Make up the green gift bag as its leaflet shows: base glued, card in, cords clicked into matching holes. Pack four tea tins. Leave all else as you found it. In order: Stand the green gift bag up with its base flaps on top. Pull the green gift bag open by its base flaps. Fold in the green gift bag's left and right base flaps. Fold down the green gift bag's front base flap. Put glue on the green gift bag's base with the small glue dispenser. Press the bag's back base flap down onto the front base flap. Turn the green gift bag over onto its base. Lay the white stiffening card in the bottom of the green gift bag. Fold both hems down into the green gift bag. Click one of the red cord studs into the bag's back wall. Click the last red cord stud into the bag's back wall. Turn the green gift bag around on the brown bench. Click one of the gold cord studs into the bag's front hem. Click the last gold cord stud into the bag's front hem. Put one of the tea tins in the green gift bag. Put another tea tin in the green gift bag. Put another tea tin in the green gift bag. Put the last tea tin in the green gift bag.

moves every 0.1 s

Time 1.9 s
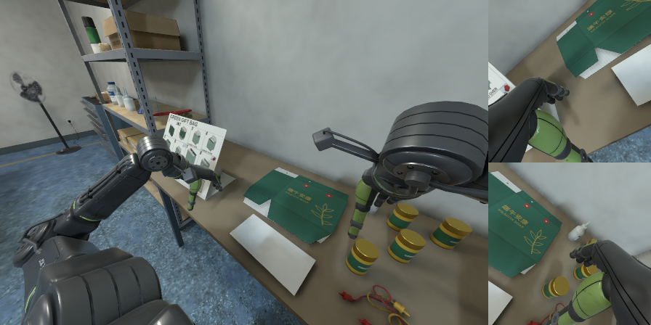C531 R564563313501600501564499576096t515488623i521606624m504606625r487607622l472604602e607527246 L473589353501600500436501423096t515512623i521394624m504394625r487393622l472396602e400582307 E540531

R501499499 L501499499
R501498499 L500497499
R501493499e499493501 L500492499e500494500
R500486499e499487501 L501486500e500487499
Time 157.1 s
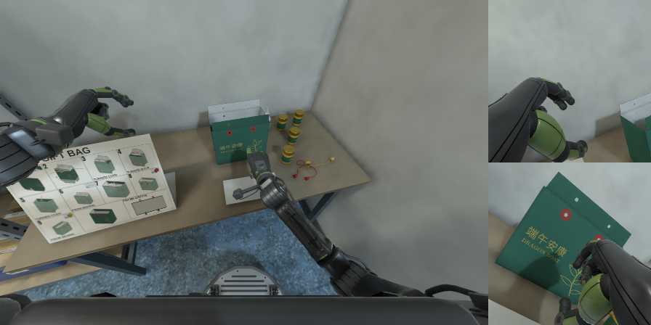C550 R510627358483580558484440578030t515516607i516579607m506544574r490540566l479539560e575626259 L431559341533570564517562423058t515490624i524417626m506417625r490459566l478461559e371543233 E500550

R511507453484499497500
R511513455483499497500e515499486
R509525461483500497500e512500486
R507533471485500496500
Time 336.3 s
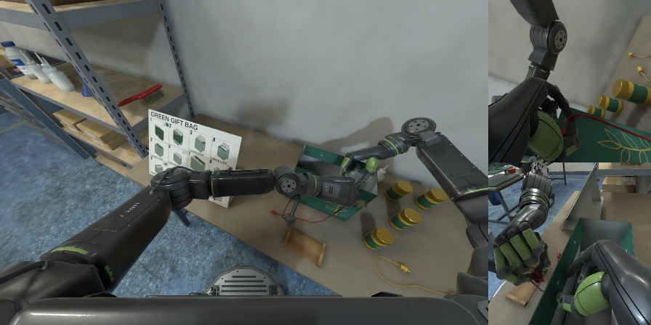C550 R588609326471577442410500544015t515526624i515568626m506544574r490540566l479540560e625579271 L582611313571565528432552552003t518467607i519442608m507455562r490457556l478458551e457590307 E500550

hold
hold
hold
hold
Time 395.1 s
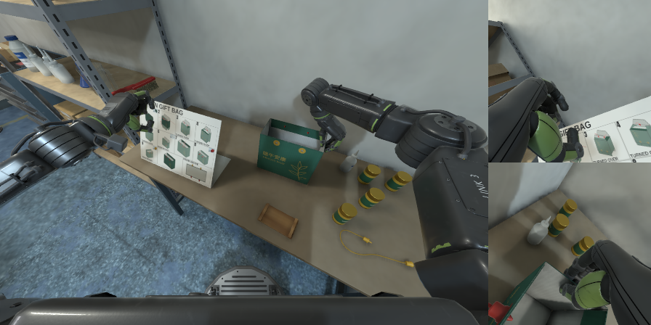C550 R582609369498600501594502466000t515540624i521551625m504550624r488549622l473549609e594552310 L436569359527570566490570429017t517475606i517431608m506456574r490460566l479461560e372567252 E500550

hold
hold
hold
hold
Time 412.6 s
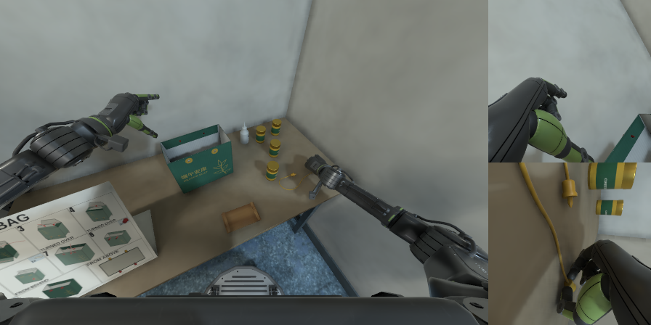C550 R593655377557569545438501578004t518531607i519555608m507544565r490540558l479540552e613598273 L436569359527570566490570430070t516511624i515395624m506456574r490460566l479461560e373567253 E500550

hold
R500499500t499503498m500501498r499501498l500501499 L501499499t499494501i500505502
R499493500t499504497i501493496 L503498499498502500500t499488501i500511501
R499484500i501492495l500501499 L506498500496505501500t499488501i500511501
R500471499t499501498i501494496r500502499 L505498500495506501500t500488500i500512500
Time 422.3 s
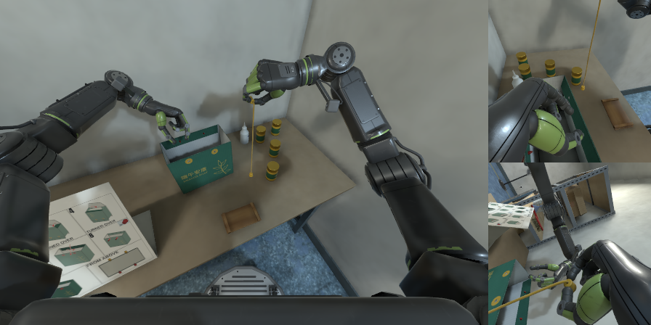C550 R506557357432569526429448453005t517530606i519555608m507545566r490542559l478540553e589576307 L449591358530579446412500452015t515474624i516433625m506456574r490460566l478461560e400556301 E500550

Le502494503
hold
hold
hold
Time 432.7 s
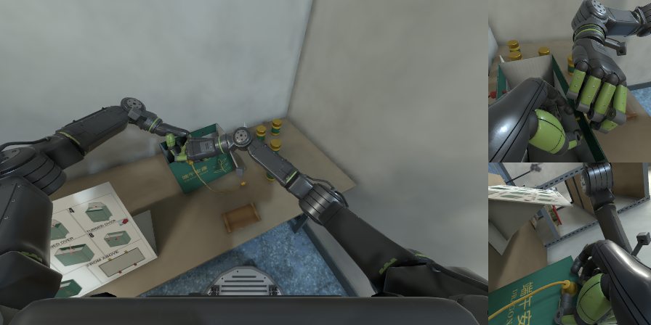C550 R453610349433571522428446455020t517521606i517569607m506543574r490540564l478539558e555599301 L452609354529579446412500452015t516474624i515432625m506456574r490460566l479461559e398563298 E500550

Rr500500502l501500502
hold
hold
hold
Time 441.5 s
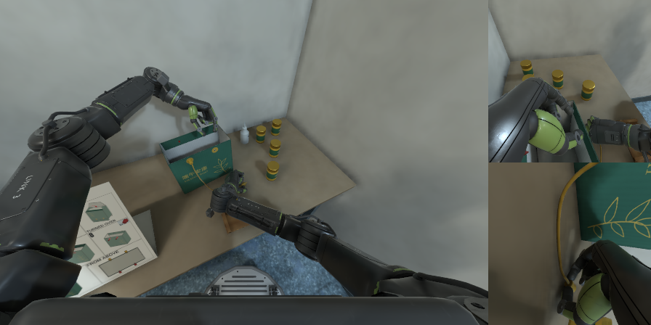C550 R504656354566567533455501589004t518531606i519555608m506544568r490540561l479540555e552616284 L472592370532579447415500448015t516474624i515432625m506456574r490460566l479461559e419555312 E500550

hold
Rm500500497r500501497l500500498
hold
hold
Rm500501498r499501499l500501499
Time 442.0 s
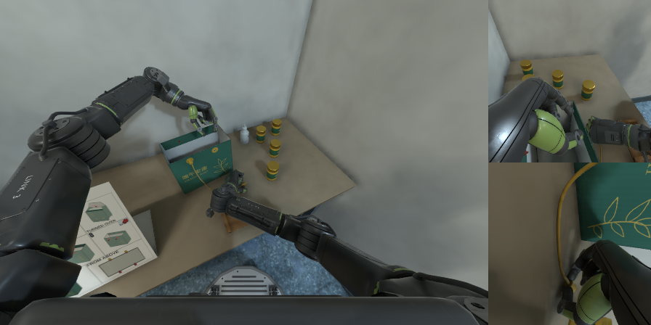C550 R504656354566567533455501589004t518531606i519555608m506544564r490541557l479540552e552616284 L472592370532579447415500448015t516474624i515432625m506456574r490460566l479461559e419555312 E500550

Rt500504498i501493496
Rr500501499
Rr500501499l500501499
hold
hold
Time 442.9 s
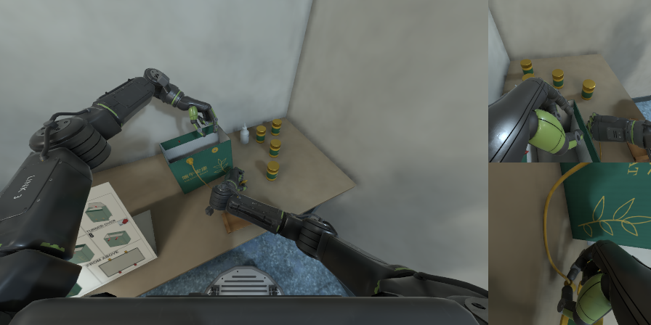C550 R504649354566567533455501589004t518532607i519556608m506545563r490543556l478542551e552615284 L472594370532579447415500448015t516474624i515432625m506456574r490460566l479461559e419556312 E500550

R500458499500497501500t499499498m500500501r500500501l500500501 L501503498
R500459497500495502500m500500502 L501503498
R500466497500490504500r500500502l501499502e516494508 L501503498500499500500
R501474497500485506500i501496498m500500502e524496506 L501503498
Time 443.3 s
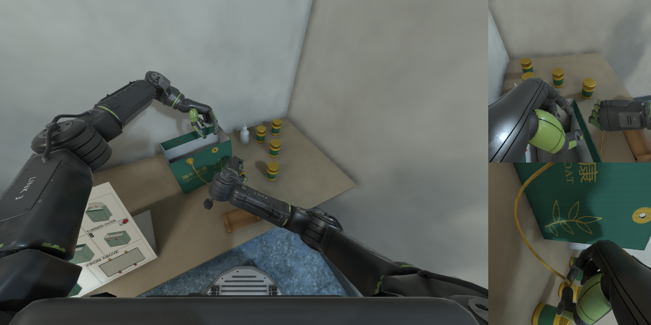C550 R503632354560570539446499584005t517530606i519554608m506545564r490542557l478541552e557613288 L472596370532579448415500447015t516474624i515432625m506456574r490460566l479461559e419557312 E500550

R501479497499483506500m500500501e526497503 L501503498
R500479496499483507500e525496503 L501503498
R499478496500483507500 L501503499
R498480496499483507500 L501503498
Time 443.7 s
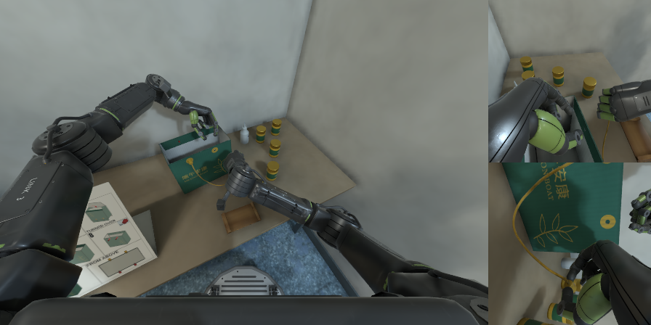C550 R502623353541575552427493568005t517529606i519554608m506545565r490542558l479541553e569611289 L472597370533579448415500447015t516474624i515432625m506456574r490460566l479461559e419558312 E500550

R497482497499483507500 L501502498
R496484497499483507500 L500503498
R496487497499483507500t500501500r500500499 L501503498
R496490497500482507500 L501503498
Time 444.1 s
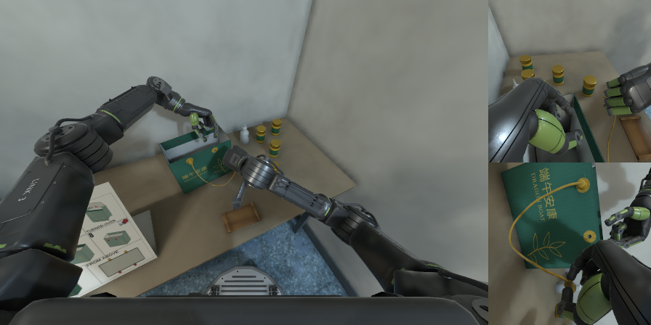C550 R499617352518579559413486547005t517529606i519554608m506545565r490542558l479541553e578608290 L472599370533579448415500447015t516474624i515432625m506456574r490460566l479461559e419559311 E500550

R497492498500482507500t500502499i501495497m500500499l500501499 L502503498
R497494498499483507500t500503499 L502503498
R496494498499483507500t500504498i501494496m500500498r500501499l500501499 L501503497
R496495498499482507500t500504498i501493496 L501503497
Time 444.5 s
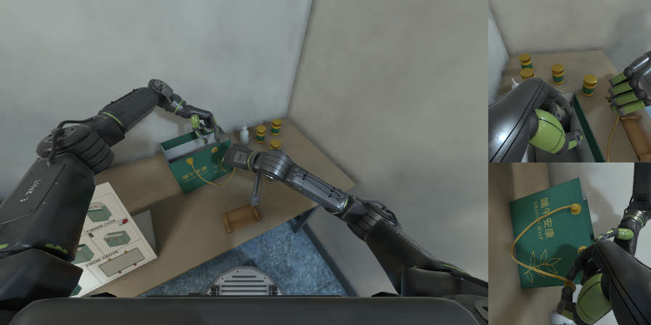C550 R496614352494580560405477522004t518530607i519555608m506545564r490543557l478542552e587604290 L472601370533579448415500447015t516474624i515432625m506456574r490460566l479461559e418560311 E500550

R495496498499482507500t499504497i501492495r500501499l500500499 L501503498
R495496498499483508500 L501503498
R494497498499483508500i501492495 L501503497
R494498498499482507500 L501503497
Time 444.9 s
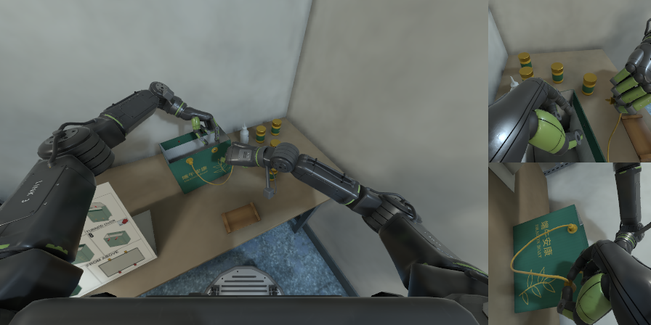C550 R492613351470578555406466497004t518531607i519555608m506545563r490543556l478542551e594597292 L472603369533579448415500447015t516474624i515432625m506456574r490460566l479461559e418561311 E500550

R494498498499483507500 L500503498
R493497498499483507500 L500503498
R493497498499482507500t499503498i501493496 L501502497
R492496498499482507500t499503497 L501502497
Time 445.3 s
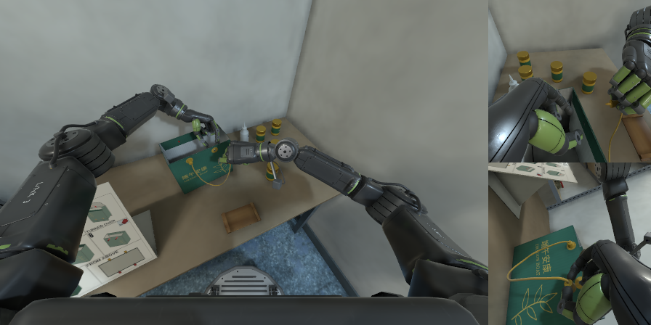C550 R489612351450575543413458473004t518531607i519555608m506545563r490543556l478542551e594593295 L472605369533579448415500447015t516474624i515432625m506456574r490460566l479461559e418562311 E500550

R492496499499482507500t499504497i502492495 L501503498
R493497500499482508500i502491494 L501503498
R492497501500484507500i502491495 L501503498
R491497503500487506500 L501503497
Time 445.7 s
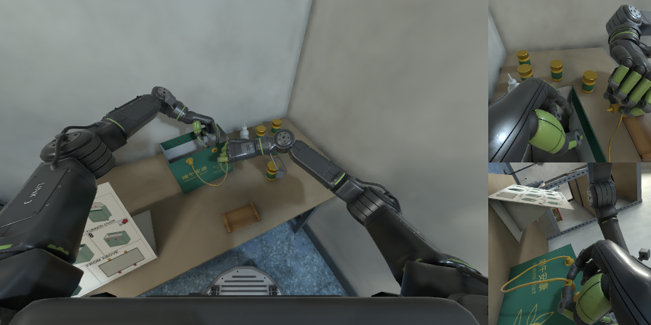C550 R485611351433569527428449453004t518531607i519555609m506545563r490543556l478542551e584597298 L472606369533579448415500447015t516474624i515432625m506456574r490460566l479461559e418563311 E500550

R490497508500492503500t499501498i501494496 L501503497
R489498512t499499499i500495497 L500503497
R492498508m500500501r500499501l501500501
R498499502m500500502
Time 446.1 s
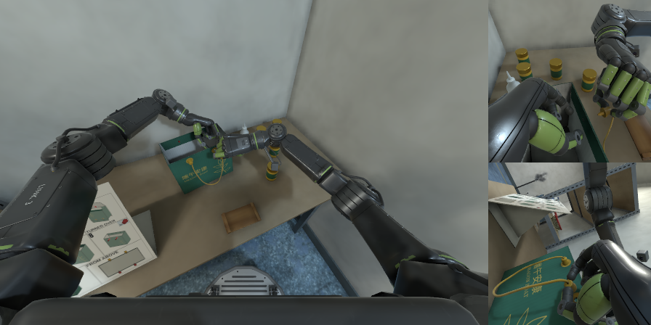C550 R480610355429567522433447448005t517530606i519555608m506545563r490543556l478542551e576596301 L473608368533579448415500447015t516474624i515432625m506456574r490460566l479461559e418564310 E500550

Rl501499502
hold
hold
hold
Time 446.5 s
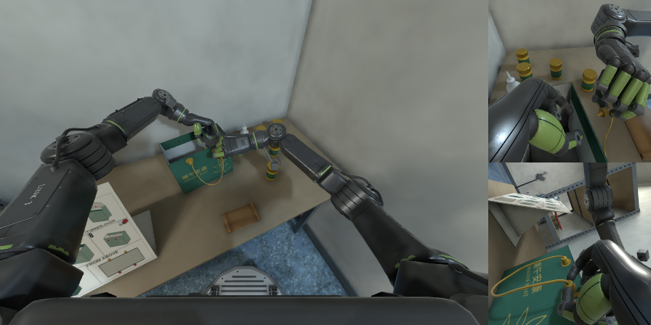C550 R480610355430568522433447448005t517530606i519554608m506544565r490542557l479541553e576596302 L472608368533579448415500447015t516474624i515432625m506456574r490460566l479461559e418564310 E500550

hold
hold
hold
hold
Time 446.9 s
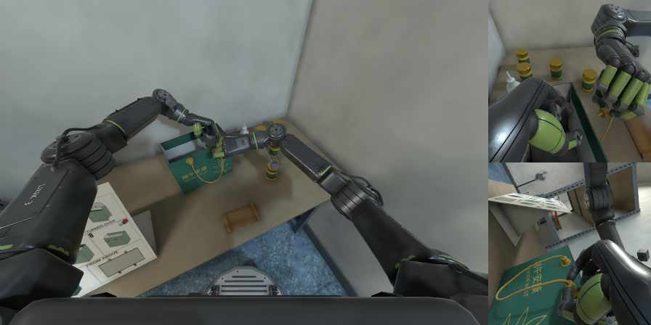C550 R480611355430568522433447448005t517530606i519554608m506544565r490542557l479541553e576596302 L473608368533579448415500447015t516474624i515432625m506456574r490460566l479461559e418564310 E500550

hold
hold
hold
hold
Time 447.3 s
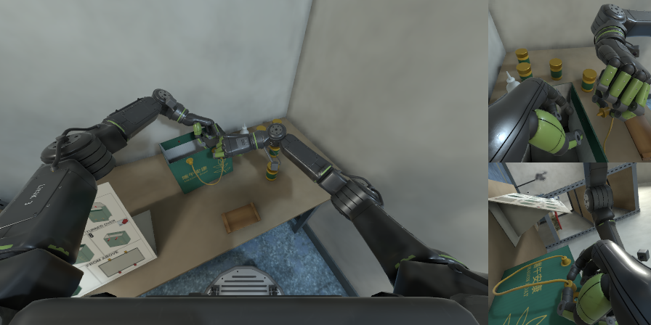C550 R480611355430568522433447448005t517530606i519554608m506544565r490542557l479541553e576596302 L473608368533579448415500447015t516474624i515432625m506456574r490460566l479461559e418564310 E500550

hold
hold
R498499502 L502499497
R495499505499501500500 L502499496
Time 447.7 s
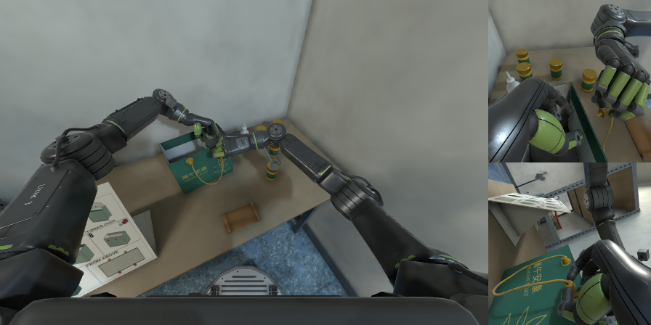C550 R480611355430568522433447449005t517530606i519554608m506544565r490542557l479541553e575596302 L473608368533579448415500447015t516474624i515432625m506456574r490460566l479461559e418564310 E500550

R494498506498501499500 L502500495
R494498506 L501500495
R496498504 L502499495
R498499503 L502499496
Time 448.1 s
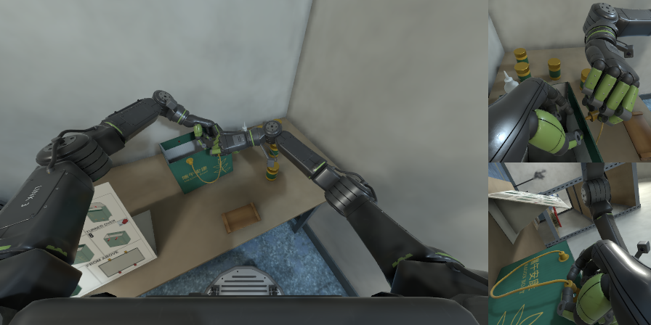C550 R477611358431569521432447450005t517530606i519554608m506544565r490542557l479541553e572594304 L473608366533579448415500447015t516474624i515432625m506456574r490460566l479461559e416564309 E500550

R499499502
R499498502 L501499498
R499499503
R499499503
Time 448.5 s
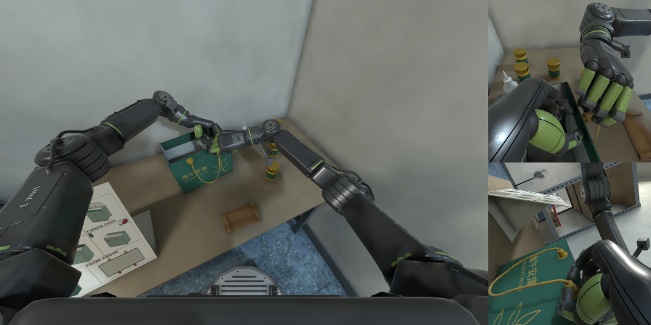C550 R476611360431569521432447450005t517530606i519554608m506544565r490542557l479541553e569593305 L473609366533579448415500447015t516474624i515432625m506456574r490460566l479461559e415564309 E500550

R498498503
R498498503
R499499502
R500499501
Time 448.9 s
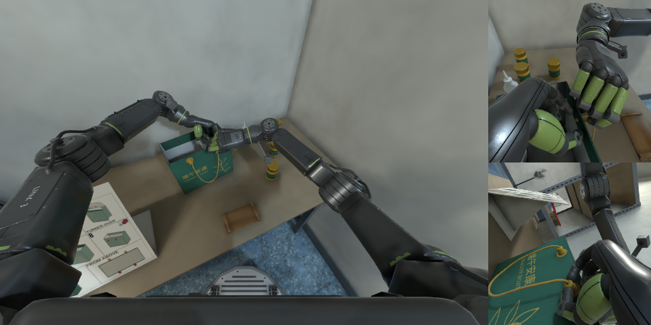C550 R475611361431569521432447450005t517530606i519554608m506544565r490542557l479541553e567592305 L473609366533579448415500447015t515474624i515432625m506456574r490460566l479461559e415564309 E500550

Lt500501500
Rt500502499
Ri501495497l500501499
Rt499503498i501494496m500500499r499500499
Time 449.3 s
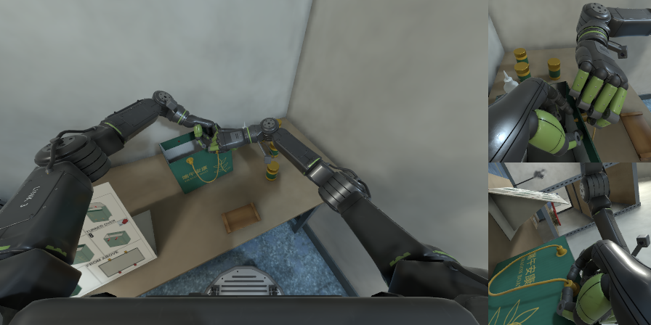C550 R475611362431569521432447450005t518530606i519555608m506544565r490542557l479541553e567592306 L473609366533579448415500447015t515474624i515432625m506456574r490460566l479461559e415564309 E500550

Rt499504498i501493496
Rt499505497m500501498r500501499l500500499 Li500500501
Ri502492495r500501499
Li501500501
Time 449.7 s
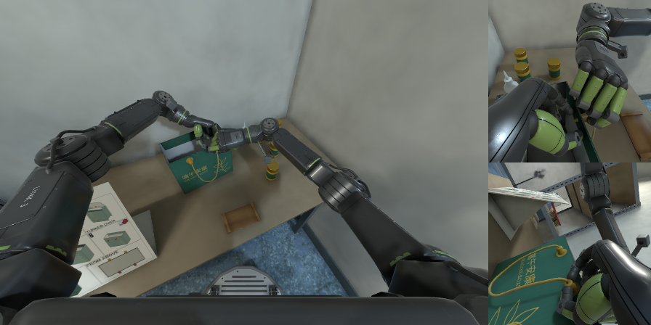C550 R475611362431569521432447450004t518531607i519555608m506545563r490543556l478541551e567592306 L473609366533579448415500447015t515474624i515433626m506456574r490460566l479461559e415564309 E500550

hold
hold
Li500499500
hold
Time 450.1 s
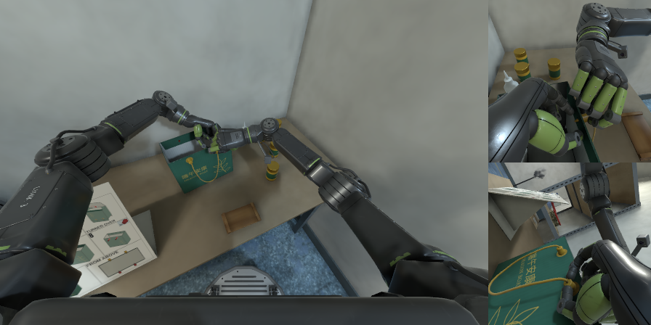C550 R475611362431569521432447450004t518531607i520555608m506545563r490543556l478541551e567592306 L473609366533579448415500447015t515475624i515433626m506456574r490460566l479461559e415564309 E500550

Ri501491494
R499499499t499505496i501490493 L502499497
R499499500
R498498500500500500500i498490494 L502499497i500499499
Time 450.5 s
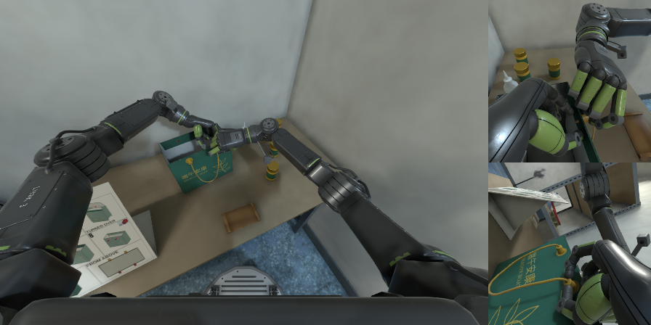C550 R475611362431569521432447450003t519532606i525554607m506545563r490543556l478541551e567592306 L473609366533579448415500447015t515475624i515433626m506456574r490460566l479461559e415564309 E500550

R498498500i496492495 L503499496t500499500i500498499
hold
L503499496t501499500
Li500497501
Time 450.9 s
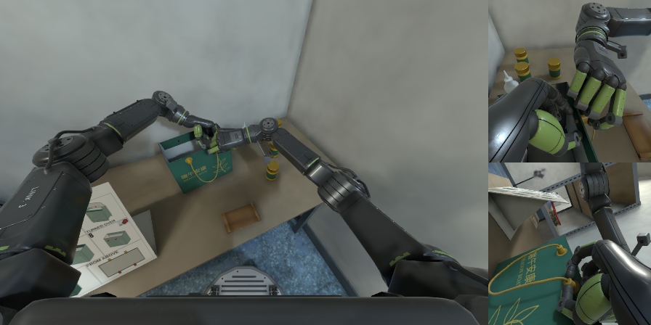C550 R475611362431569521431447451003t519532606i522555608m506545563r490543556l478541551e567592306 L473609366533579448416499446015t513474624i515433624m506456574r490460566l479461559e415564309 E500550

hold
Lt503500501
hold
R499498501 L504499496t504500501
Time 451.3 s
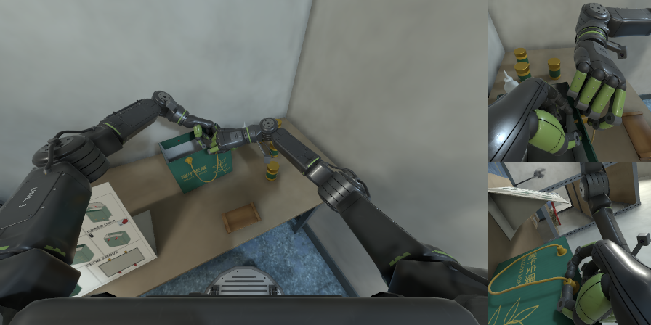C550 R475611362431569521432447450003t519532606i522555608m506545563r490543556l478541551e567592306 L473608366533579448416500446014t513474625i515432625m506456574r490460566l479461559e415564309 E500550

R498498502 L504499495i500498501
R498498503 L504499495t505501500i501498501
R498498503 L505499494500500499500
Li501498501
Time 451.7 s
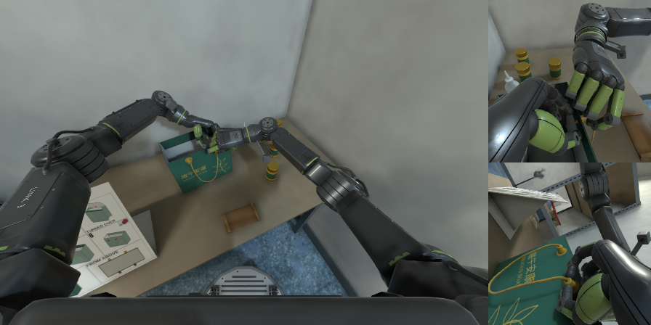C550 R475611362431569521432446450003t520533606i522556608m506545563r490543556l478541551e566592306 L473608366533579449416500446014t513474624i515432625m506456574r490460566l479461559e414564308 E500550

Lt506501500
Lt507501500
hold
Rt499504497i499489494 Lt508501500i501497501
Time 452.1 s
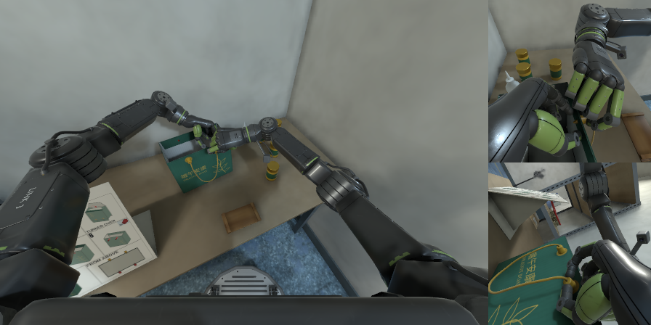C550 R475611362431569521432446450003t520533606i522556608m506545563r490543556l478541551e566592306 L473608366533579449416500445015t513474624i515433625m506456574r490460566l479461559e414564308 E500550

hold
Lt508501501
R499499502 Lt507501501
hold
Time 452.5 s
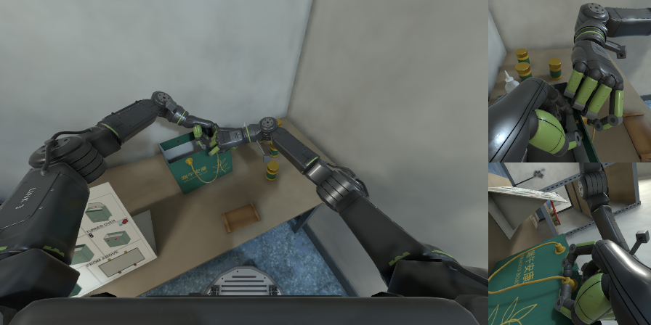C550 R475611363431569521432446451002t522533606i527555607m506545563r490543556l478541551e566592306 L473608366533579449416500446015t515474624i515433626m506456574r490460566l479461559e414564308 E500550

R498498502 L506499494
Lt507501500
hold
R499499502
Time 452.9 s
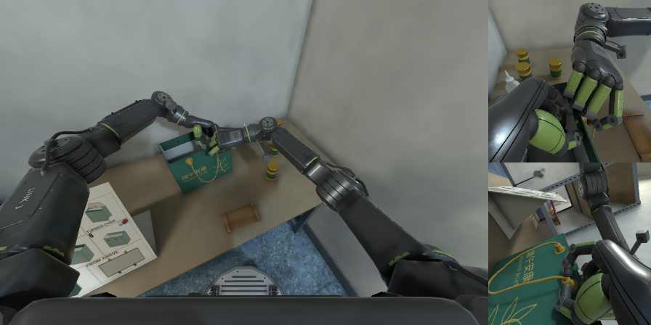C550 R475611363431569521431446451002t522533606i527555607m506545563r490543556l478541551e566592306 L473608366533579449416500445015t515474624i515433626m506456574r490460566l479461559e414564308 E500550

Li501496500
hold
R498499502
Rt498504497i494489493
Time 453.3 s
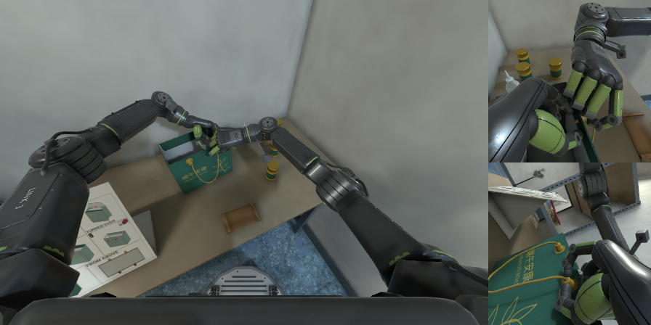C550 R475611363431569521432446451002t522533606i527555607m506545563r490543556l478541551e566591306 L473609366533579449416500445015t515474624i515432625m506456574r490460566l479461559e414564308 E500550

Lt508501501i502497501
L506499493
R498498503i498489494
L507499493
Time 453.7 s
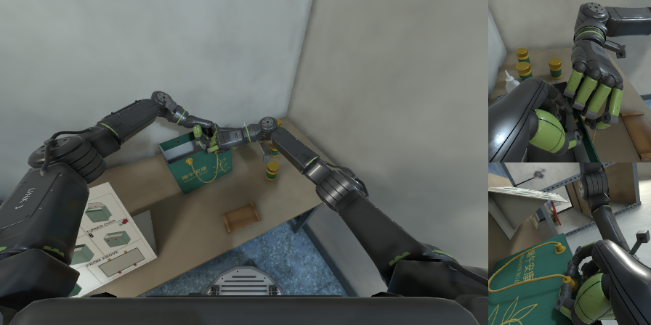C550 R475611363431569521432447450003t522533606i522556608m506545563r490543556l478541551e565591306 L473608366533579449416500445015t515473624i515431625m506456574r490460566l479461559e413564308 E500550

Rt496505497i498489495
R498499503 Lt507503501
Li501498501
hold
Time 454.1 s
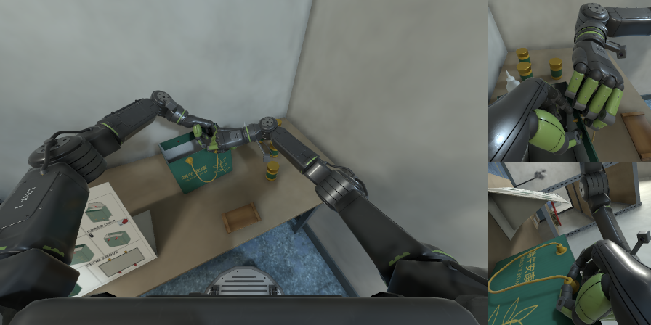C550 R475611363431569521432447450003t520533606i518557608m506545563r490543556l478541551e565591306 L473608366533580449416500445014t515473624i515431626m506456574r490460566l479461559e414564308 E500550

Rt498504497i502490495 Lt508504500
R499498502t499502499i501496498 L506500493
R500498500t500499500i500501500 L505500495i502499500
R502499498t500497501i500503500 L504500497t508504501
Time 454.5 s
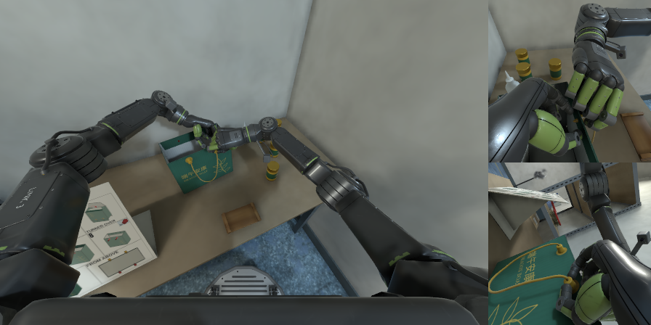C550 R475611363431569521432447450004t521533606i519557608m506545563r490543556l478541551e566592306 L473608366533579449416500446015t515474624i516432626m506456574r490460566l479461559e414564308 E500550

R503499496t500494501i499505500 L502500499t508504501
Rt498491501i498512500m500499504r500498503l500500502e503498501 L501499500
Rt497493501m500498507r500499503l500499503 Lt498499500i499501500e505496504
Rt497497499i499507500m500498507r500498507l501498506 Lt494497500
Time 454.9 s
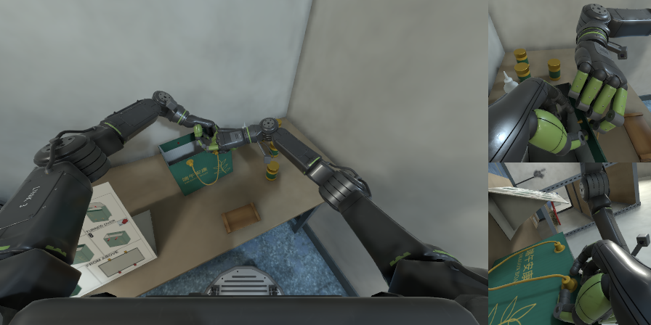C550 R475611362431569521432447450017t519524607i517568608m506544566r490542558l478541553e567592306 L474608366533579448416500446019t522477625i517431626m506456574r490460566l479461559e415564309 E500550

Rm500499507r500500504 Lt493497500
Rt499501499m500500505r500500502l500500503 Li499501500
Rt499501500i500499500r500500502l500500502
hold
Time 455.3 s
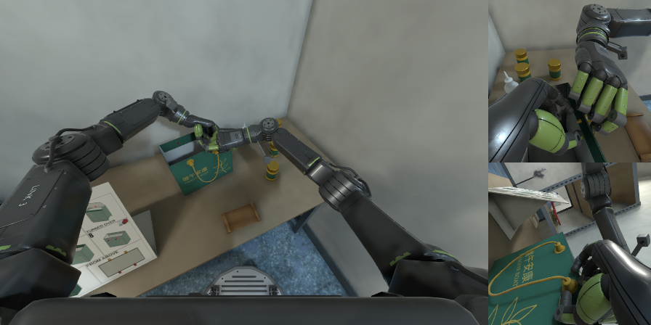C550 R475611362431569521432447450017t518524606i517570608m506543573r490541562l478540557e567592306 L474608366533579448416500446016t515474625i515432626m506456574r490460566l479461559e415563309 E500550

Rr500500502
Rr500500502l501500501
hold
Rm500500501
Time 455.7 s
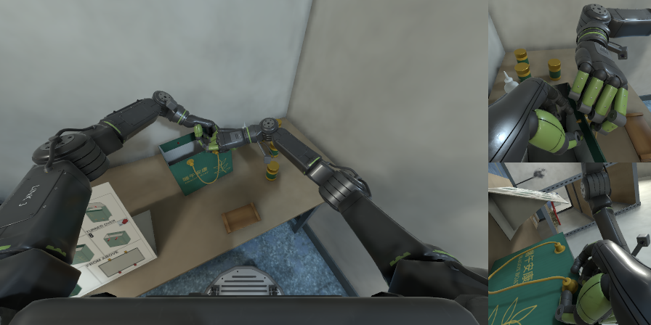C550 R475611362431569521432447450016t517525607i517569608m506543574r490541565l479539559e567592306 L473608366533579448416500446015t515474625i515432626m506456574r490460566l479461559e415563309 E500550

Rr500499501l500500501
hold
hold
hold
